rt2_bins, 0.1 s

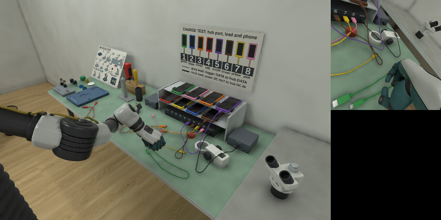R 252 -694 812, 3 -1 -100, -34 -94 0, 4, tips 18 33 106, 19 60 107, 6 44 74, -10 40 65, -21 39 59. Base. Camera -438 -691 1442, 85 -7 -52, -11 -99 -4

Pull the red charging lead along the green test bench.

0 141 143 129 127 126 138 240 128 128 128 128 128 128 128 128 128 128 128 128 128 128 128 128 128 128
